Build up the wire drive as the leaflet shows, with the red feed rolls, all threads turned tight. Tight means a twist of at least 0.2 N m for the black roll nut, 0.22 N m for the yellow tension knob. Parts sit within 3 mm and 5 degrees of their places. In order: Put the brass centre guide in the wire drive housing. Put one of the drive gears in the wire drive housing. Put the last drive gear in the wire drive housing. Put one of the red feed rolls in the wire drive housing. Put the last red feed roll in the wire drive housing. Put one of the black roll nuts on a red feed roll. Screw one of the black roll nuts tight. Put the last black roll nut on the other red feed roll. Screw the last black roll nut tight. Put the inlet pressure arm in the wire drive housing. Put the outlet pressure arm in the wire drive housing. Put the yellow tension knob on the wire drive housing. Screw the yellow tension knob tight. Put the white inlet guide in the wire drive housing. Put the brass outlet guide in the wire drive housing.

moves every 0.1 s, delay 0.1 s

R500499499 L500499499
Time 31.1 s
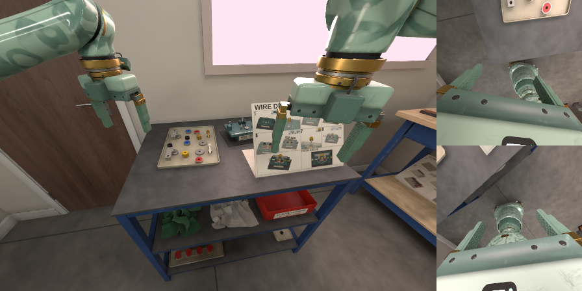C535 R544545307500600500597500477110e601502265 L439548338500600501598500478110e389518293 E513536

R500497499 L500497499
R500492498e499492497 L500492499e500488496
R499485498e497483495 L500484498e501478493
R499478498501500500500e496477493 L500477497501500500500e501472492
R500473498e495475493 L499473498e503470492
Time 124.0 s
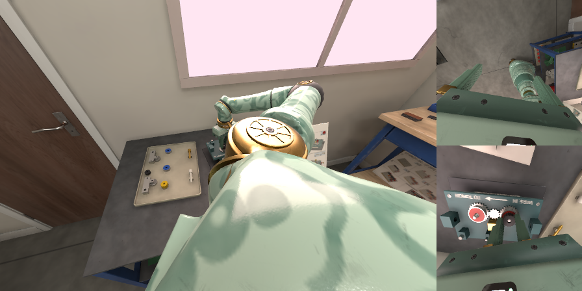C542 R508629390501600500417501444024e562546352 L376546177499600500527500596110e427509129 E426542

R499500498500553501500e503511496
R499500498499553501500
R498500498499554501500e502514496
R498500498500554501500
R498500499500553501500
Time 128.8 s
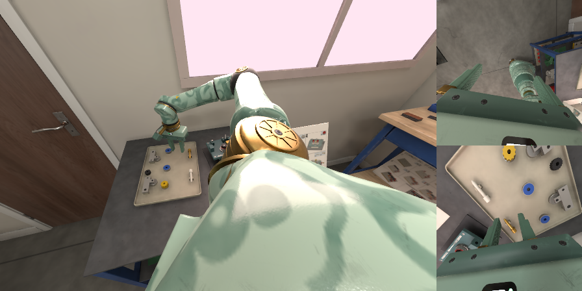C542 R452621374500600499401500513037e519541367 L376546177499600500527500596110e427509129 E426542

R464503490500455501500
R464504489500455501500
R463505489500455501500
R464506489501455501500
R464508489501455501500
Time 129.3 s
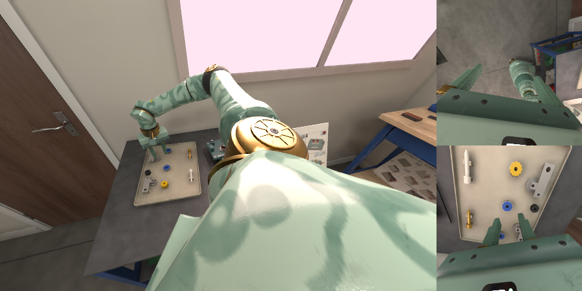C542 R432624368501600499424500435037e498539365 L376546177499600500527500596110e427509129 E426542

R464513489500455501500e459504485
R466518490500458501500e460508483
R477521493500471501500e473513487
R489522497500486500500
R498514500500495501500
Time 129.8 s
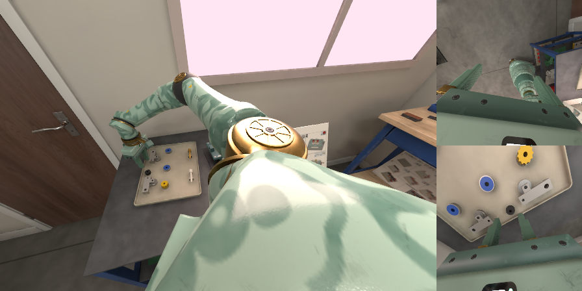C542 R415631363501600499488499401037e479543358 L376546177499600500527500596110e428509129 E426542

hold
R501500500
hold
R500501500
R500507500501501500500
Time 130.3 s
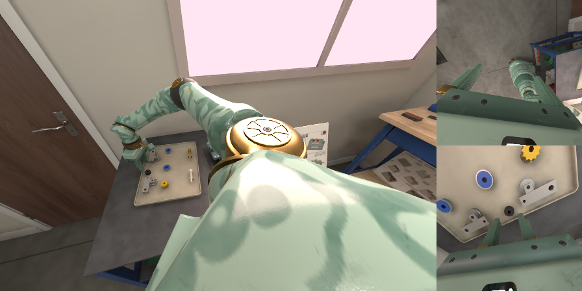C542 R414635363500600499492499400037e477545357 L376546177499600500527500596110e427509129 E426542

R501515500
R501521500
R500522500
R500519500
R500513500500500500500
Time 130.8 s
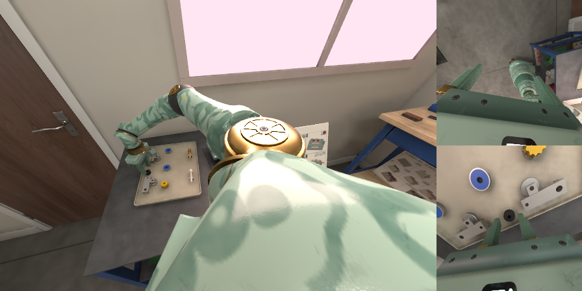C542 R414643363500600500491500400037e475550355 L376546177499600500527500596110e428509129 E426542

R501507500
hold
hold
hold
R500499500500500500463
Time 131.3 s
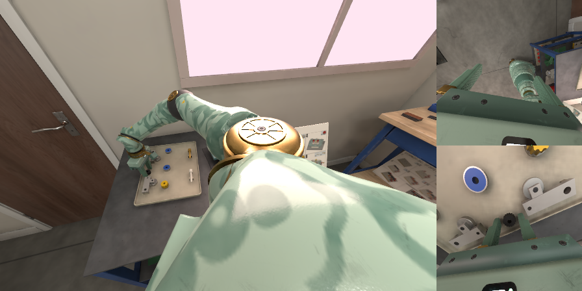C542 R414647363500600500491500400037e474553354 L376546177499600500527500596110e427509129 E426542

hold
hold
hold
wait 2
R501488500
R501475500
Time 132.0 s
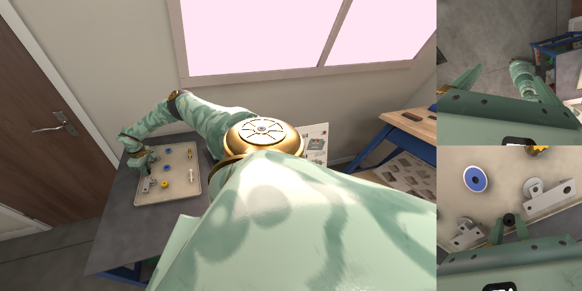C542 R414646363500600500491500400025e474553354 L376546177499600500527500596110e428509129 E426542

R503461501500499500500
R508453502500496500500
R520454506500490499500
R534461510500484499500
R545472514500479499500
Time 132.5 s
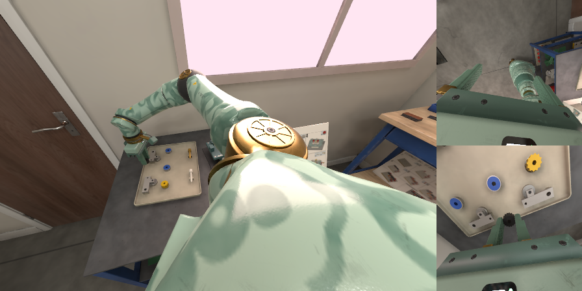C542 R419626365500600501501501400025e483541360 L376546177499600500527500596110e428509129 E426542

R551481516500476499500
R553489516500475499500e557504512
R554493516500474499500e559512508
R554495517500474499500e557511504
R554496517500474499500
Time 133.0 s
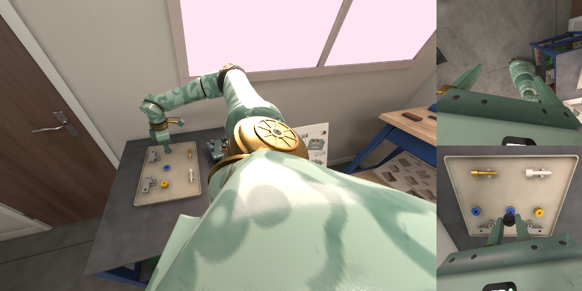C542 R446618373500600501544501410025e511539367 L376546177499600500527500596110e427509129 E426542

R554497517500474499500
R555498517500474499500
R554498517500474499500
R554498517500474499500
R554498517501474499500e545511481
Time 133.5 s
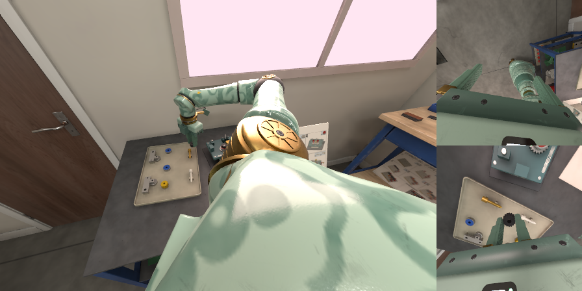C542 R473617382499600500580501440025e539546364 L376546177499600500527500596110e427509129 E426542

R555497516501474499500e540510480
R555497516500474499500
R555498517500474499500
R554499517500474499500
R554501517500474499500e526496481
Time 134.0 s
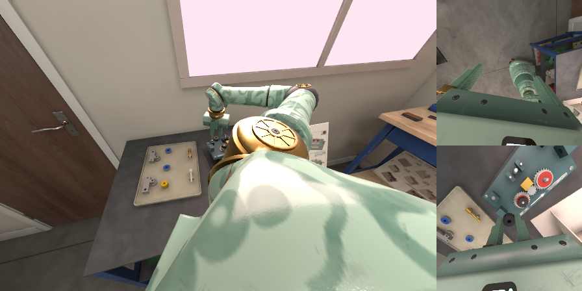C542 R501615390499600500599501483025e561549353 L376546177499600500527500596110e427509129 E426542

R552505516501475499500e521498482
R548510515501477499500
R534515510500484499500
R518518505500491499500e502496498
R507512502e499496501
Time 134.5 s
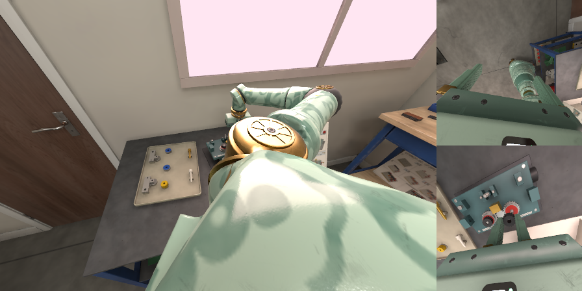C542 R524620397499600500598501521025e571547345 L376546177499600500527500596110e427509129 E426542

R502504501e500498500
Re500499500
hold
hold
hold
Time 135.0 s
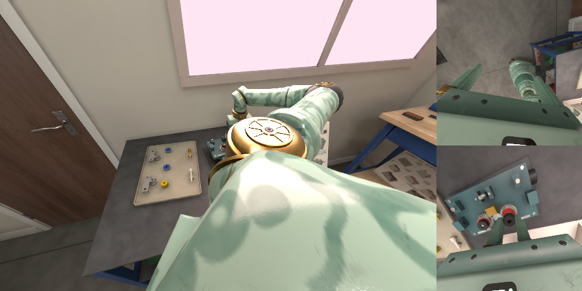C542 R525621397500600500597500522025e571545345 L377545177499600500527500596110e428508129 E426542

hold
R500503499
R499506498
R499507499
R500507500
R500507500
